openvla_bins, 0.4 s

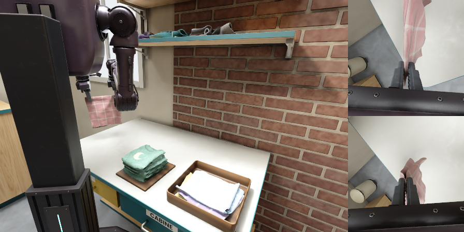R -365 -119 1127, -8 84 53, 38 52 -76, 3. L -508 -100 1066, 1 83 56, 38 51 -77, 8. Base. Camera 530, 1 -95 -32

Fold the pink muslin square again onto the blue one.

113 109 129 139 160 148 8 106 101 151 141 161 146 13 128 128 128
